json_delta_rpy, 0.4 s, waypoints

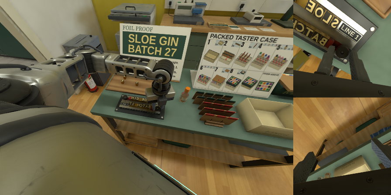R 286 -339 256, 0 0 -100, 0 100 0, 110. L 352 128 49, 0 0 -100, 67 -74 0, 30. Base. Head 31 52. Camera 104 39 453, 53 32 -79, 52 -85 0

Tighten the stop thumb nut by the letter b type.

{"right": {"position": {"x": 0.3, "y": 0.3, "z": 0.1}}, "left": {"position": {"x": -0.2, "y": -0.3, "z": -4.1}, "rotation": {"roll": 0.0, "pitch": 0.5, "yaw": 42.6}}, "head": {"pan": -0.1, "tilt": 0.0}}
